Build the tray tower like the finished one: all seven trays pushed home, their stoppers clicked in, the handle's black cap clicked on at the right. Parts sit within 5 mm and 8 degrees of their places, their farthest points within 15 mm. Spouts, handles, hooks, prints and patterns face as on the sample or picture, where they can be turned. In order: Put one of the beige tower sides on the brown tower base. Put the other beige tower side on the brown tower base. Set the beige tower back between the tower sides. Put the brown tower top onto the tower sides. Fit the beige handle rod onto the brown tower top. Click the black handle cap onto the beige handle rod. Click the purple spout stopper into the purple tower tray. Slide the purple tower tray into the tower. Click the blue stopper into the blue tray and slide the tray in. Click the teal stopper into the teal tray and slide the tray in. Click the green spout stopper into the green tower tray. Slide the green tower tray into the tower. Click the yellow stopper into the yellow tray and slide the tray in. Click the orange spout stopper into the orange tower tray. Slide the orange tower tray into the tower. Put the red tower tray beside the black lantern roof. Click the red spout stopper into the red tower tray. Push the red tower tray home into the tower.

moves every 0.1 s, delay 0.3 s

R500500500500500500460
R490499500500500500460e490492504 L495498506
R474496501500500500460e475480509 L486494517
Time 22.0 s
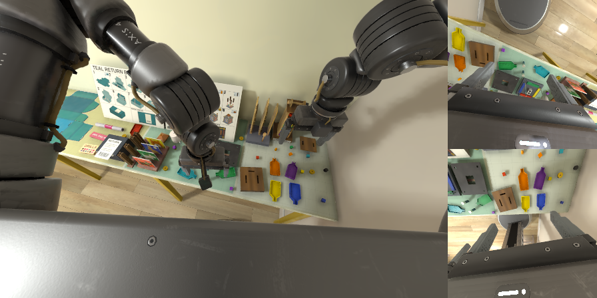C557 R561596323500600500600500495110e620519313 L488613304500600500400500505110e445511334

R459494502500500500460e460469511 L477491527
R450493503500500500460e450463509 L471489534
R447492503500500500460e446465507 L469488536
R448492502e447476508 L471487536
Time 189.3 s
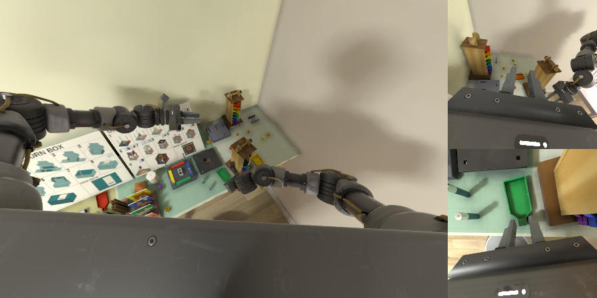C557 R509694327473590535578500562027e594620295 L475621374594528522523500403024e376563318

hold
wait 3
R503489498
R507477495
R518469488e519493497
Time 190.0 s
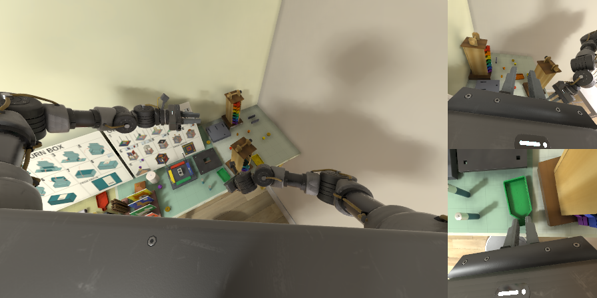C557 R509694327473590535578500562014e594620295 L475621374594528522523500403024e376563318

R528467482e527491495
R534467478e529489495
R535468477e527487498
R536467479e526482503
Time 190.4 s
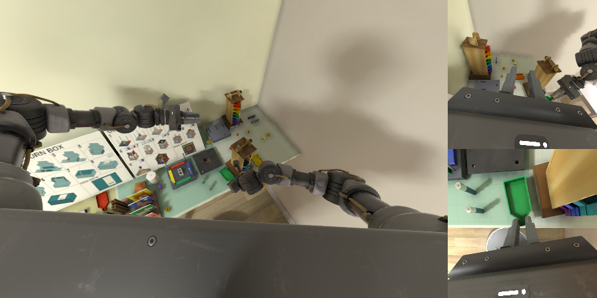C557 R514684323473590535578500562014e599619294 L475622374594528522523500403024e376564318

R538469483499500500500e528474508
R541478497e537472500
R543488510e542475487
R536499520e536483480
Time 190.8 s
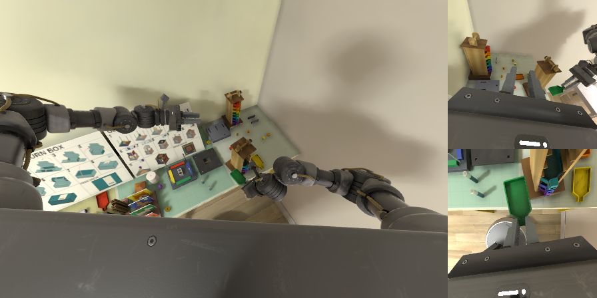C557 R529670314472589535578500562014e610614293 L474622374594528522523500403024e376564318

R525505523
R513505516
R504501507
hold
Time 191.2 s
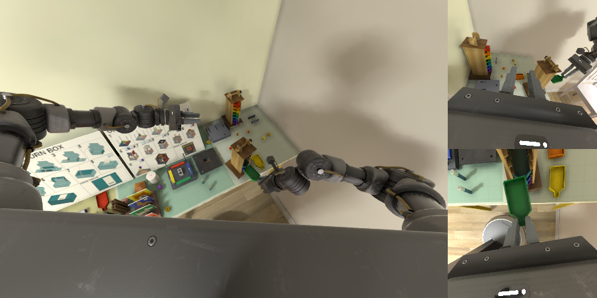C557 R544666319473590534578500562014e626603289 L474622374594528522523500403024e376563318

hold
hold
hold
R496500504
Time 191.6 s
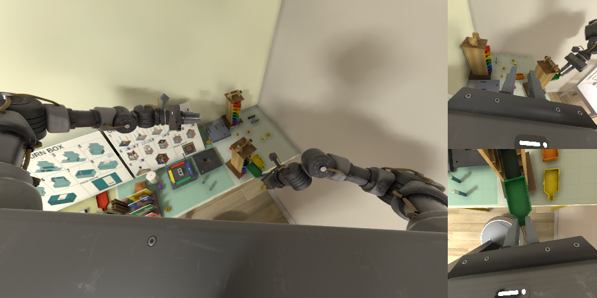C557 R547667322473590534578500562014e629602287 L475622374594528522523500403024e377563318

R491500509
R489500512
R490500512
R489500513
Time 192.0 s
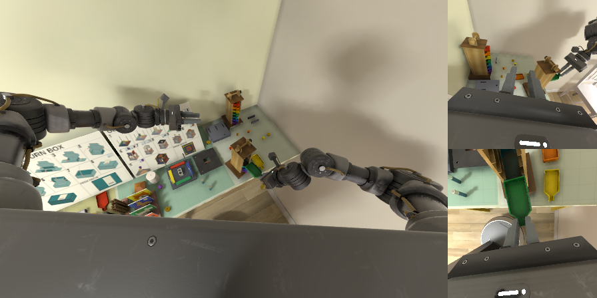C557 R545667324472590534578500562014e627603289 L474622374594528522523500403024e376563318

R488500515
R486499518
R484500520
R485500519
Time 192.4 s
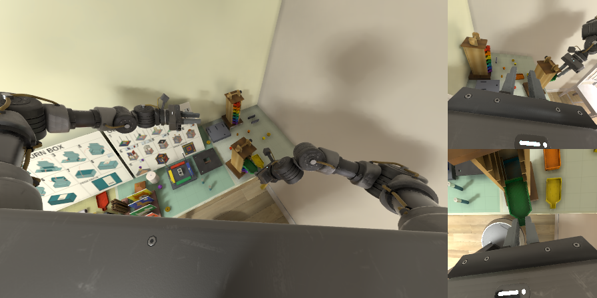C557 R540667330472590534578500562014e622604294 L474622374594528522523500403024e376563318

R487500517
R490500513
R493500509
hold
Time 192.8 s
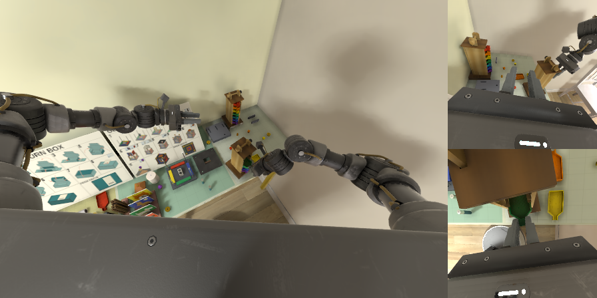C557 R535667337473590534578500562014e616604298 L475622374594528522523500403024e376563318

R499500501500500500512
hold
hold
hold
